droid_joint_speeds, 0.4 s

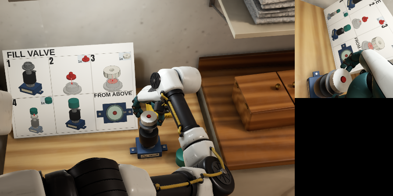R joints 12 51 91 73 -72 -38, 465 -439 161, 0 -1 -100, 80 60 0, 58, tips 15 10 124, 23 83 125, 6 83 126, -10 40 66, -21 39 60. Torso joints 459. Base. Camera -410 -112 1187, 66 -24 -71, -34 -94 0

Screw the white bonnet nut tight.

[0.90, -0.42, -1.00, -0.14, -1.27, -1.83, 0.49, 0.000, 0.014, 0.000, 0.000, -0.014, 0.000, 0.000, -0.012, 0.000, 0.000, 0.000, 0.000, 0.000, 0.000, 0.000, 0.000, 0.000, 0.000, 0.000]
